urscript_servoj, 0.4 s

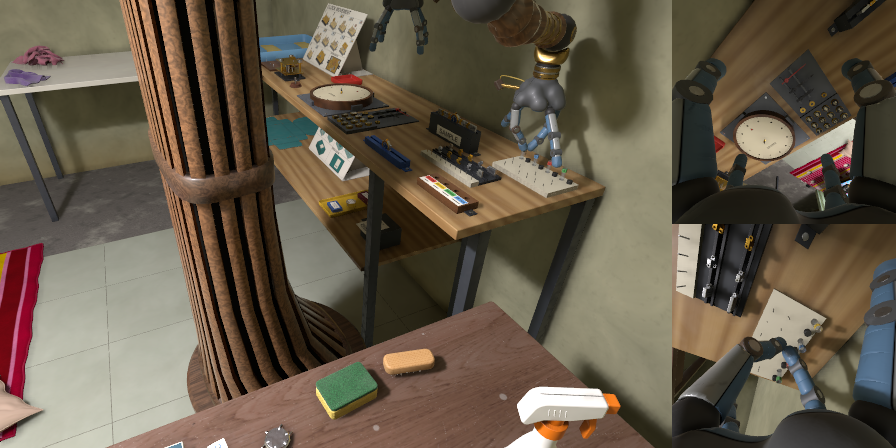R joints 35 29 -63 64 26 -79 41, 678 -234 981, 0 0 -100, 92 -38 0, 0, tips 0 -8 179, 139 0 164, 0 10 179, -138 0 164. L joints -38 35 73 89 -34 -98 53, 662 337 1145, 0 0 -100, 0 -100 0, 195, tips 0 110 179, 110 0 179, 0 -110 179, -110 0 179. Torso joints 785. Base. Camera -324 -927 1447, 42 72 -55, 87 -50 0
servoj([0.6163, 0.5053, -1.0983, 1.1114, 0.4497, -1.3756, 0.7243]) # right
rq_move(255) # right
set_thumb([0.000, -0.008, 0.179]) # right
set_index([0.139, 0.000, 0.164]) # right
set_middle([0.000, 0.010, 0.179]) # right
set_ring([-0.138, 0.000, 0.164]) # right
servoj([-0.6691, 0.6112, 1.2771, 1.5466, -0.5888, -1.7144, 0.9250]) # left
rq_move(0) # left
set_thumb([0.000, 0.110, 0.179]) # left
set_index([0.110, 0.000, 0.179]) # left
set_middle([0.000, -0.110, 0.179]) # left
set_ring([-0.110, 0.000, 0.179]) # left
set_torso([0.785])
set_base([0.000, 0.000, 0.0000])

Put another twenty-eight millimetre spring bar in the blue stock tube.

servoj([0.5087, 0.6089, -1.0726, 0.9477, 0.5432, -1.3048, 0.7121]) # right
set_thumb([0.000, -0.006, 0.178]) # right
set_index([0.136, 0.000, 0.165]) # right
set_middle([0.000, 0.007, 0.177]) # right
set_ring([-0.137, 0.000, 0.164]) # right
servoj([-0.6737, 0.6088, 1.2796, 1.5548, -0.5864, -1.7187, 0.9234]) # left
set_base([0.000, 0.000, -0.0004])
